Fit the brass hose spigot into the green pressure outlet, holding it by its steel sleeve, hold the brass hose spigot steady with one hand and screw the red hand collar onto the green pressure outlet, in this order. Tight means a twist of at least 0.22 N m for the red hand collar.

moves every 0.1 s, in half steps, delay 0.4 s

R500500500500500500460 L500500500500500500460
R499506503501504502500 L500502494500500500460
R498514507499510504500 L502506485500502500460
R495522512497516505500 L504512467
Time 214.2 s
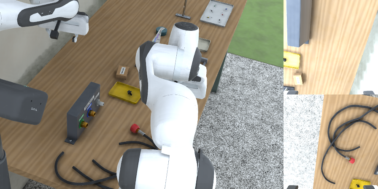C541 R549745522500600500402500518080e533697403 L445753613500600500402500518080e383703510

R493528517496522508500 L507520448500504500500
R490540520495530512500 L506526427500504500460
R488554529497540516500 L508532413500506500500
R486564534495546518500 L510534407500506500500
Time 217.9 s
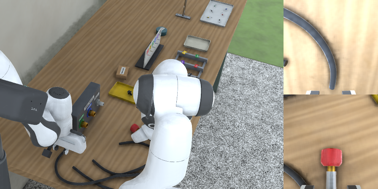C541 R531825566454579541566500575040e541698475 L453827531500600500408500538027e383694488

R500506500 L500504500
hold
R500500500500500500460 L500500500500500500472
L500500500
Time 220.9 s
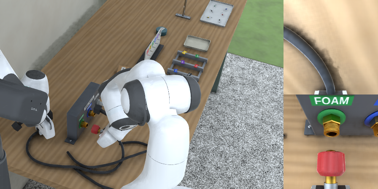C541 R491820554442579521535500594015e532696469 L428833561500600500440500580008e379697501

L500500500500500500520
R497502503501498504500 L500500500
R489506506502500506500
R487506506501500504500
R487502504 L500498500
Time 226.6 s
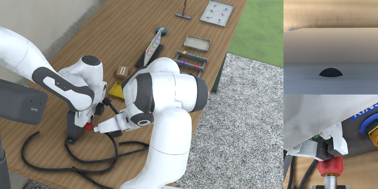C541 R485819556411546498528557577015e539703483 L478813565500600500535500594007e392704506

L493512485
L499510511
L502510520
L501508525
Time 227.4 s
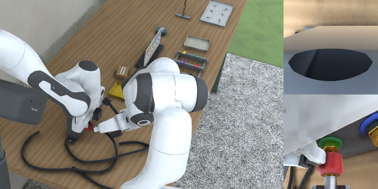C541 R484819556411546498528557577015e539703483 L476813557500600501535499594006e391701502

L504506532
L503502522
L496494501
L487494464
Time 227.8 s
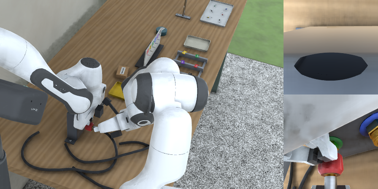C541 R484819556411546498528557577015e539703483 L477813561500600500535500594007e391703504

L479498440
L486506454
L494510487
L501510510
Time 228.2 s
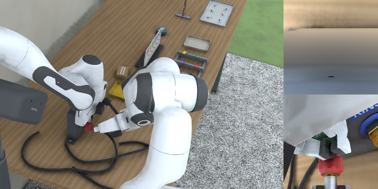C541 R484819556411546498528557577015e539703483 L478813565500600500534501594006e392704506

R498502501 L504510520
L505510523
L505508522
L505510522
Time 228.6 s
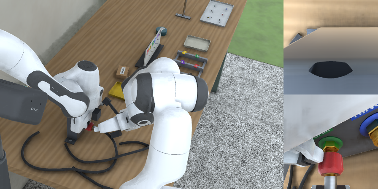C541 R484819556411546498528557577015e539703483 L475813556500600500534499594006e390701501

L507508521
L508508527
L509508529
L506502519
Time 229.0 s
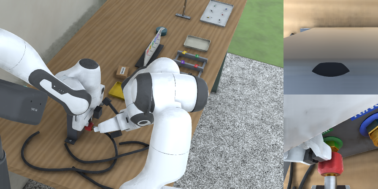C541 R484819556411546498528557577015e539703483 L476813560500600500535500594006e391702503

L498496501
L487494466
L479498440
L483504453
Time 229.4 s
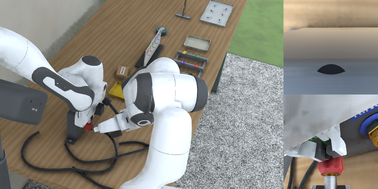C541 R484819556411546498528557577015e539703483 L478813564500600500535500594007e392704506

L494510487
L502510512
L506510519
L507510523
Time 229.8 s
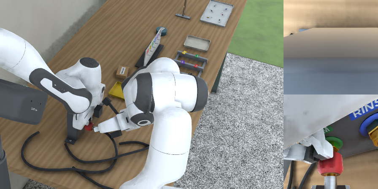C541 R484819556411546498528557577015e539703483 L476813558500600500534500594006e390701502

L506508519
L507510521
L507508521
L508508525
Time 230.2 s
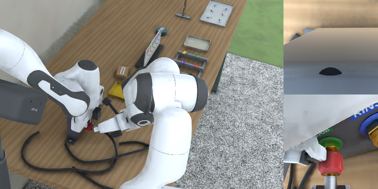C541 R484819556411546498528557577015e539703483 L475813558500600501534499594006e390701502

L509508529
L506500519
L500496500
L487494464
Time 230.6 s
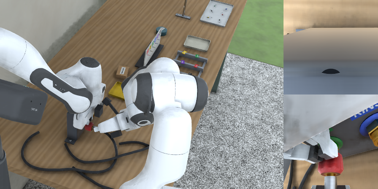C541 R484819556411546498528557577015e539703483 L477813562500600500535500594007e391703505

L479498440
L484506455
L494512487
L501510510
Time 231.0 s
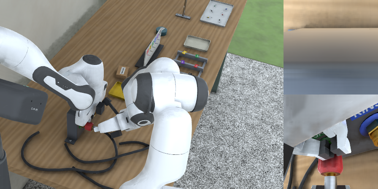C541 R484819556411546498528557577015e539703483 L478813565500600500534500594006e392704506

L506508519
L508510525
L507510521
L506510519
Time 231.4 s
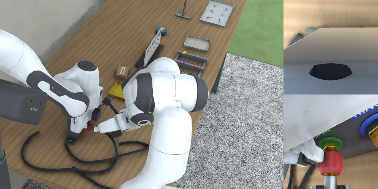C541 R484819556411546498528557577015e539703483 L475813556500600500534499594006e390701501

L507508521
L508508525
L509508529
L506500519
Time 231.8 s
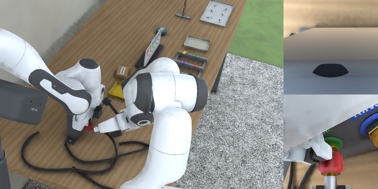C541 R484819556411546498528557577015e539703483 L476813560500600500534500594006e391702504

L499496503
L487494466
L478496438
L485504452
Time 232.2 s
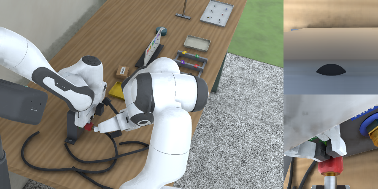C541 R484819556411546498528557577015e539703483 L478813564500600500535500594006e392704506

L493512485
hold
hold
hold
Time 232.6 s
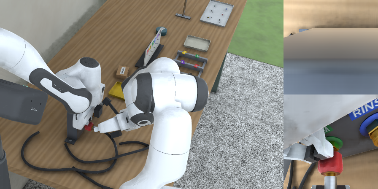C541 R484819556411546498528557577015e539703483 L476813558500600500534500594006e390701502

L500508508
L505510517
L507510523
L507508521
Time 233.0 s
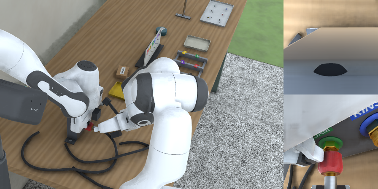C541 R484819556411546498528557577015e539703483 L475813556500600501534499594006e390701501

L507510521
L507508521
L508508527
L508506527
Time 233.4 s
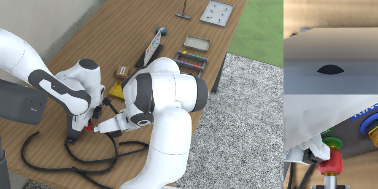C541 R484819556411546498528557577015e539703483 L476813559500600500534500594006e390702503

L506502519
L500494500
L487494466
L479498440
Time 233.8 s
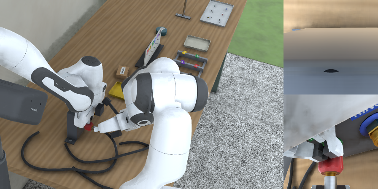C541 R484819556411546498528557577015e539703483 L478813564500600500535500594007e392704506

L483506453
L494510487
L501510510
L506510519
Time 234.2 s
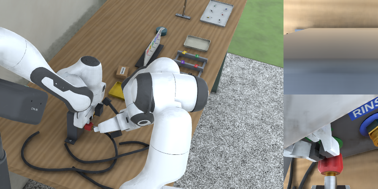C541 R484819556411546498528557577015e539703483 L476813560500600500534500594006e391703505

L507510523
L507508521
L506510519
L507508521
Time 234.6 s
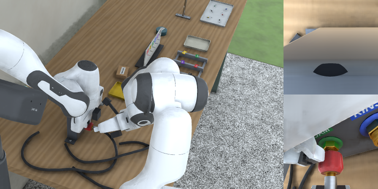C541 R484819556411546498528557577015e539703483 L475813557500600501534499594006e390701502

L508508527
L509506529
L507502521
L500494500
